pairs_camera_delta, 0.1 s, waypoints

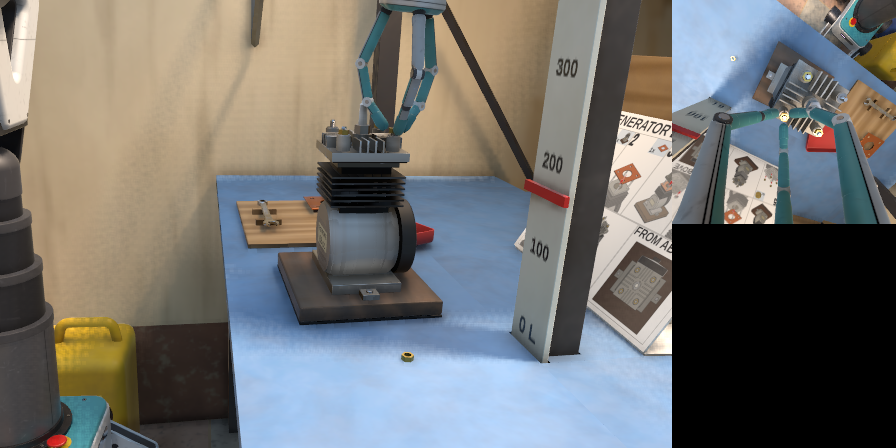R 80 -136 835, -11 94 33, -20 -34 92, 18, tips 0 -16 200, 13 8 200, -14 7 200. Camera 1121, 5 -96 -29

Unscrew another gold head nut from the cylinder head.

position x=-1 y=+2 z=+1 rotation rx=-4.2 ry=+36.7 rz=+12.8 grip=-9 thumb thumb_x=+0 thumb_y=+6 thumb_z=+0 index index_x=-4 index_y=-3 index_z=+0 middle middle_x=+5 middle_y=-2 middle_z=+0
